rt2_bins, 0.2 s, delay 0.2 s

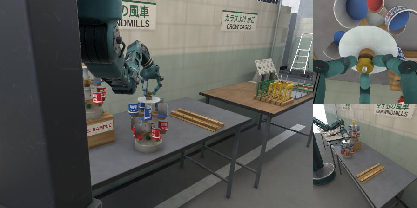R 676 159 317, 20 13 -97, -56 83 0, 31, tips 0 -24 152, 21 12 152, -20 11 151. Base. Camera -356 -364 643, 86 40 -32, 43 -90 2

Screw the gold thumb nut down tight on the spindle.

0 128 128 128 128 128 196 192 128 128 129 128 128 128 127 128 128 128 128 128
